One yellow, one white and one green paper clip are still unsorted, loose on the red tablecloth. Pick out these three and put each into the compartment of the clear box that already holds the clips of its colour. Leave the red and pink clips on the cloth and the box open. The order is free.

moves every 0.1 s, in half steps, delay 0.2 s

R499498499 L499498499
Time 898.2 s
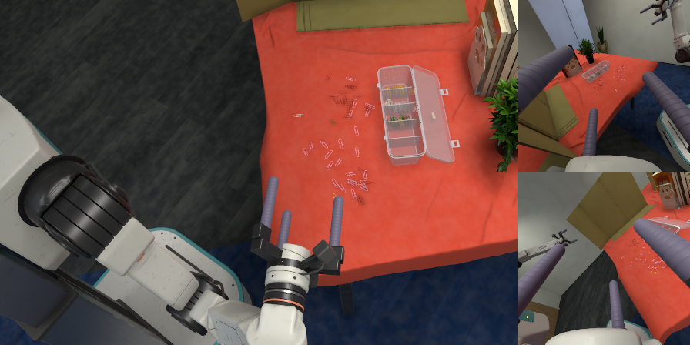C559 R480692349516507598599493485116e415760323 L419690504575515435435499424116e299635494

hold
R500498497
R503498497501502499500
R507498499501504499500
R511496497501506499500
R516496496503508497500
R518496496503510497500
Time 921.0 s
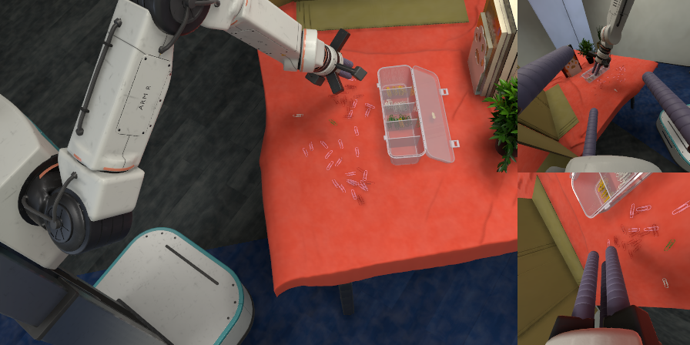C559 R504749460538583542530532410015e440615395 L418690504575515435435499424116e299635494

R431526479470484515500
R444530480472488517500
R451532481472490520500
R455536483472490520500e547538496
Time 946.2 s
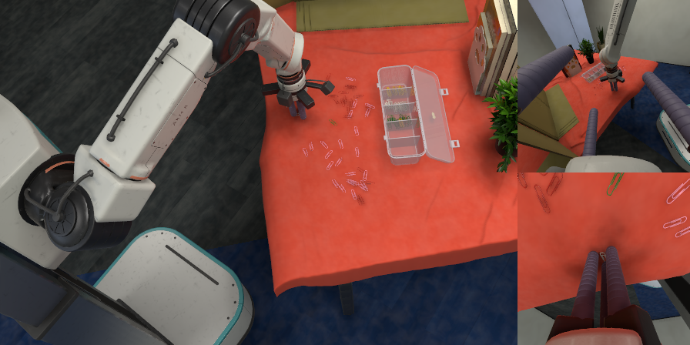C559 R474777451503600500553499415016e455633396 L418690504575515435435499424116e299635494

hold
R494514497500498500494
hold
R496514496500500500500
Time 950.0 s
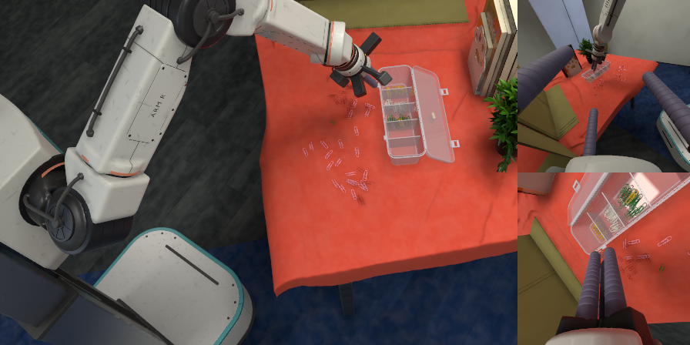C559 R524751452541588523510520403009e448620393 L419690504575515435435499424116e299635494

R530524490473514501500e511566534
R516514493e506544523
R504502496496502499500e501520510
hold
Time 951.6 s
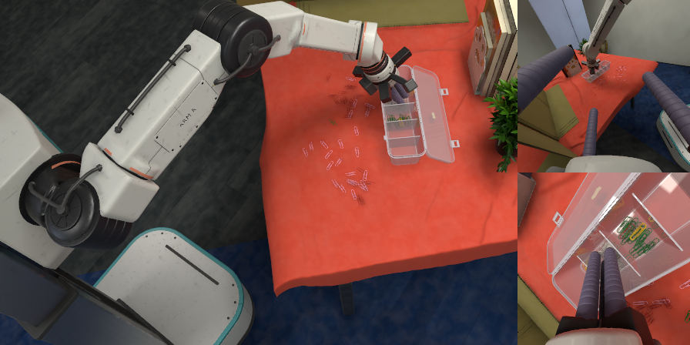C559 R540772450541591499499500400009e457649401 L419690504575515435435499424116e299635494

hold
hold
hold
hold
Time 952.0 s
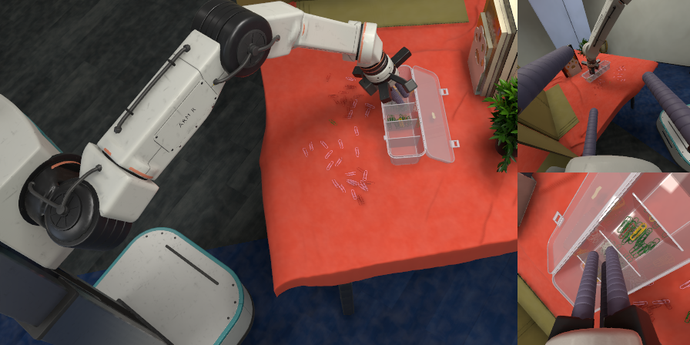C559 R540772450541591500499500400015e457649401 L419690504575515435435499424116e299635494

hold
hold
hold
hold
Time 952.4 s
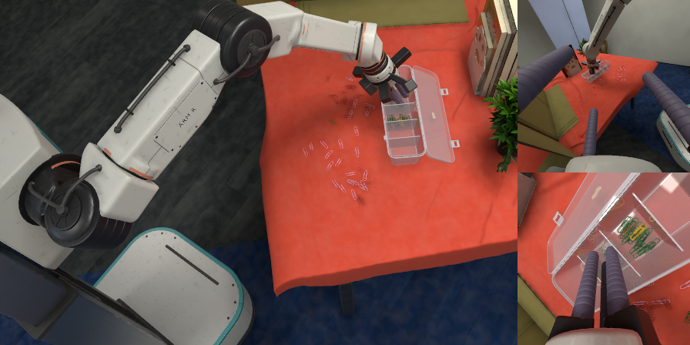C559 R540772450541591500499500400015e457649401 L419690504575515435435499424116e299635494

hold
hold
hold
hold
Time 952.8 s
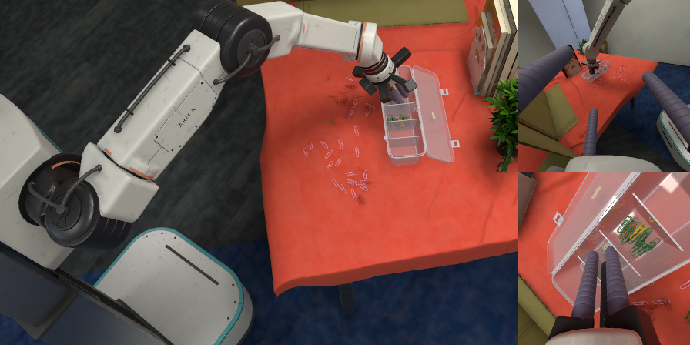C559 R540772450541591500499500400015e457649401 L419690504575515435435499424116e299635494

hold
hold
hold
hold
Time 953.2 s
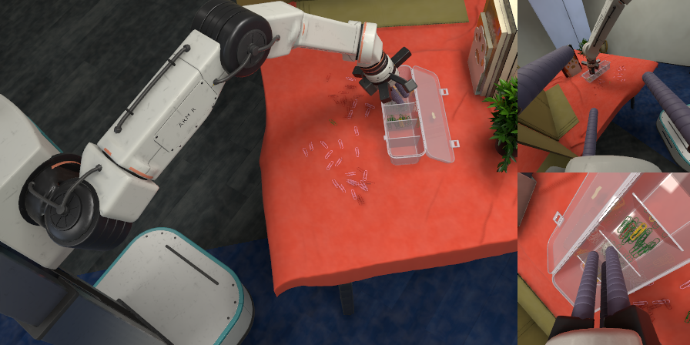C559 R540772450541591500499500400015e457649401 L419690504575515435435499424116e299635494

R487476499501500501500
R476450499
R469430500504500501500
R467428498507500501500
R472440503518498499500
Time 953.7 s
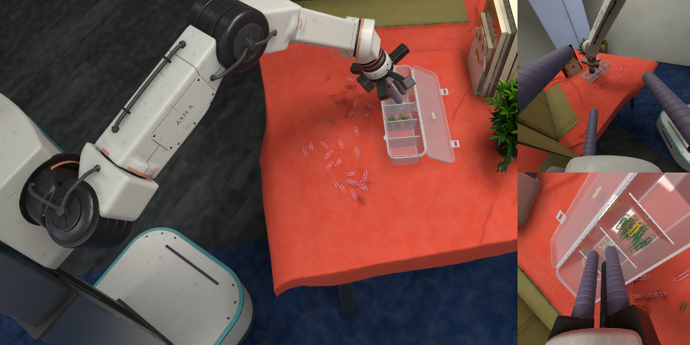C559 R538767450540591500499501400015e455643401 L419690504575515435435499424116e299635494

R476460504531498497500
R476470501534498497500
R469470500535498499500
R452474497537500500500
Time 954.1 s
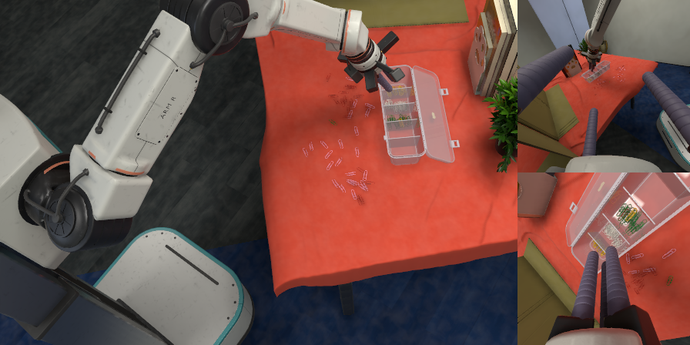C559 R531754451541590514500515401015e452628395 L418690504575515435435499424116e299635494

R436482493533504502500
R424500486518510510500
R415518480503512520500
R427530480491512525500
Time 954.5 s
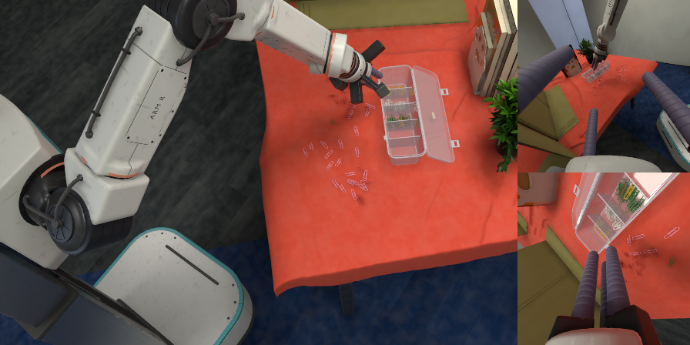C559 R521749451542583536500540408015e448617390 L419690504575515435435499424116e299635494

R444534480483510528500
R458534483477508528500
R465532484474506528500
R469532486474506528500e531538506
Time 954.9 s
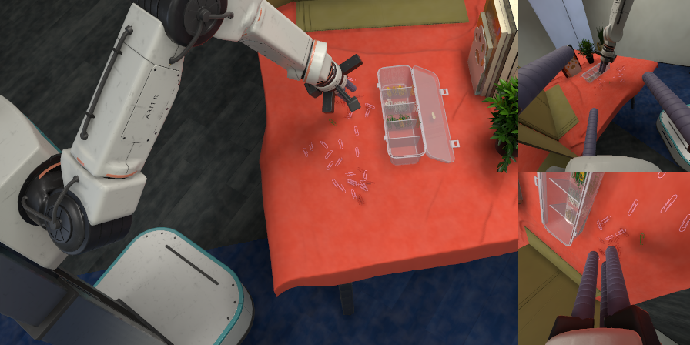C559 R505755447531591529485535408015e448615388 L418690504575515435435499424116e299635494

R473530487474506525500e525544514
R473530487476504524500e527550516
R479528487477504523500
R487516493486502514500
